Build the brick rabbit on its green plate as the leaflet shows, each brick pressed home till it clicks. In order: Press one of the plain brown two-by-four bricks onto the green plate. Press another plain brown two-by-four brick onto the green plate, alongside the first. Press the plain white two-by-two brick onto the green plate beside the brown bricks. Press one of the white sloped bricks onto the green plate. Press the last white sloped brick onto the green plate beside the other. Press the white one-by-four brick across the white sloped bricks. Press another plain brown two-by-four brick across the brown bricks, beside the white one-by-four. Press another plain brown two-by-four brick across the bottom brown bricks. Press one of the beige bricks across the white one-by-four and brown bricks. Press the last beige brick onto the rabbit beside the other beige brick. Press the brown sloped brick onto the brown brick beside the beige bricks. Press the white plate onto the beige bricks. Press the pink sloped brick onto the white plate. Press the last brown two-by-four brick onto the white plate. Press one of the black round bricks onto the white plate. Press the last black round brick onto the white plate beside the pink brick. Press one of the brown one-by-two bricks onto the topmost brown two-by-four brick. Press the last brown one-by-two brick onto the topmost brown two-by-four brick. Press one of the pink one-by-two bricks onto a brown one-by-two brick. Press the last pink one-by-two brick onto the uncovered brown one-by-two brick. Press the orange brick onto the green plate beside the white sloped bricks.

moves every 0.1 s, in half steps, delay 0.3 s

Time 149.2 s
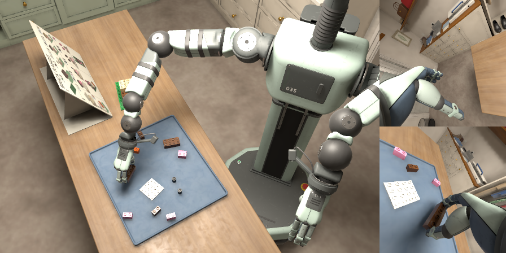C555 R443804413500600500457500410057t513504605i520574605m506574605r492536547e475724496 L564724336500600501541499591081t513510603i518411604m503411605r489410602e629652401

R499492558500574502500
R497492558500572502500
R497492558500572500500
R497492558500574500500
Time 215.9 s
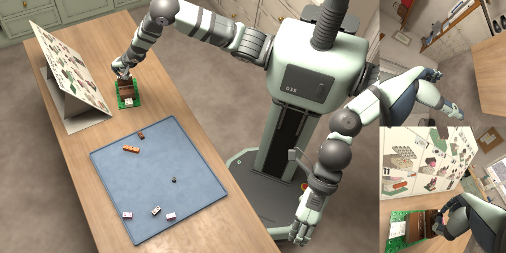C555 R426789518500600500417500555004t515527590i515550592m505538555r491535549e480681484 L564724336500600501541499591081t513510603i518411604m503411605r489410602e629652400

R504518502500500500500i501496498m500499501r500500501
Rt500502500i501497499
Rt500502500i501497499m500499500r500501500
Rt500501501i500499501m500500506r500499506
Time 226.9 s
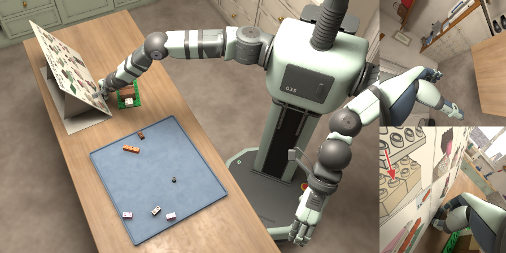C555 R405816511486599493452500588008t513524604i513553605m506537558r492534552e473718485 L564724336500600501541499591081t513510603i518411604m503411605r489410602e629652400

R516456490e500454500 Le496502498
R528440476t502514496m500501498r500501498e502430486
R537436452500500500500
R545448430
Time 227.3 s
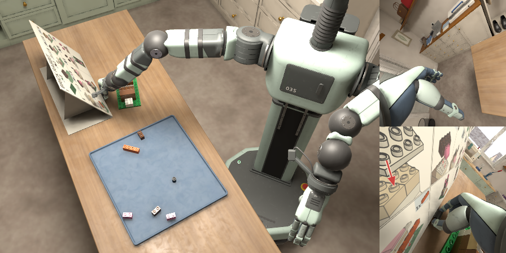C555 R406814511486599493452499588008t513524604i513553605m506537555r492534550e473716486 L564724336501600501541499591081t513510603i518411604m503411605r489410602e629652400

R549464411
R553476405500500498500r500501499
R557484407500500496500
R561488409502500494500
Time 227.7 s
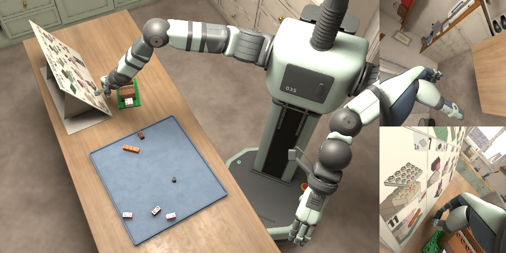C555 R412802502486599493452499588008t513524604i513553605m506538553r492535548e474701481 L565724336500600501541499591081t513510603i518411604m503411605r489410602e629652400

R565492413504500494500
R569496415504500492500
R573498417504500492500
R575500419502500492500
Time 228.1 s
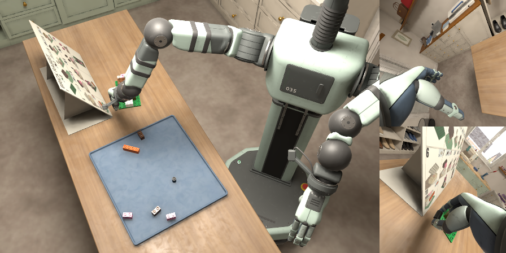C555 R424799482488599494452500588008t513524604i513553605m506538553r492536547e476693471 L564724336501600501541499591081t513510603i518411604m503411605r489410602e629652400

R575502421502500494500
R575502421504500494500
R575504423504500492500
R575506421504500492500
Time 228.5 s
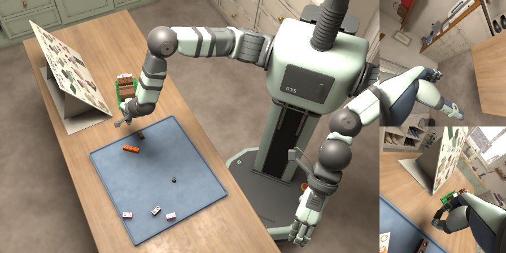C555 R439799465493600496452500588008t513524604i513553605m506538553r492536547e480691459 L564724336501600501541499591081t513510603i518411604m503411605r489410602e629652401

R573514423502500494500
R571524427502500496500
R559536441
R542548460
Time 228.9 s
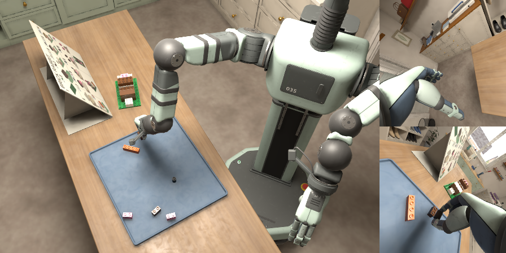C555 R455800449498600499452500588008t513524604i513553605m506538553r492536547e485692446 L564724336501600501541499591081t513510603i518411604m503411605r489410602e629652401

R524546480
R510536494
R502520500
R500508502
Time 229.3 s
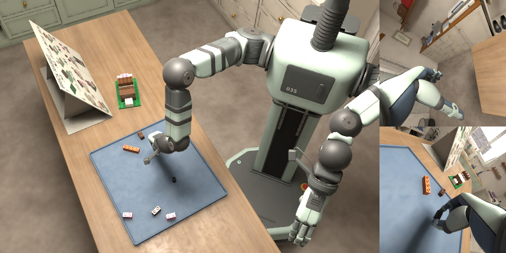C555 R467808436500600501452499588008t513524604i513553605m506538553r492536547e491699435 L565724336500600501541499591081t513510603i518411604m503411605r489410602e629652401

hold
hold
R502500502
R502504502
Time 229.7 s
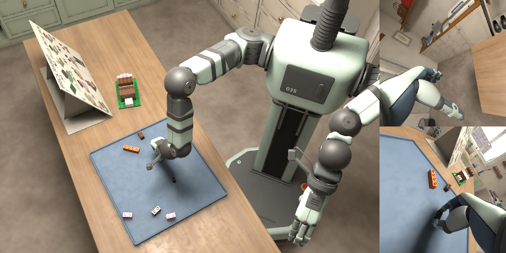C555 R468813435500600500452500588008t513524604i513553605m506538553r492536547e492704433 L564724336501600501541499591081t513510603i518411604m503411605r489410602e629652401

R502508502
R502508500
R502510500
R502510502
